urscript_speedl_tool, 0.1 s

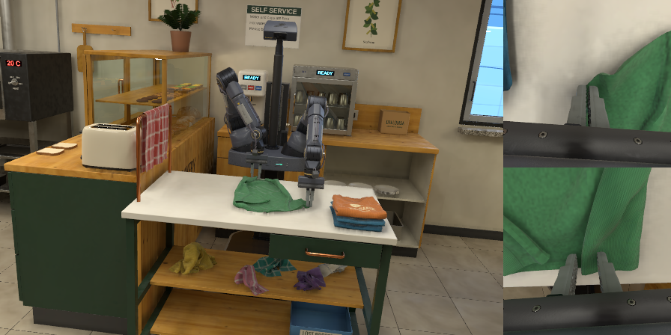R 59 646 2177, 0 100 0, -100 0 6, 24. L 292 657 1831, -1 99 -14, -100 0 6, 3. Base. Camera 1452, 2 27 96, 100 -6 0

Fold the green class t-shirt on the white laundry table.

speedl(in_tool([-0.002, -0.044, 0.003, 0.00, 0.00, 0.00]), a=5) # right
rq_move(198) # right
speedl(in_tool([0.000, 0.000, 0.000, 0.00, 0.00, 0.00]), a=5) # left
rq_move(255) # left
set_base([0.000, 0.000, 0.00])
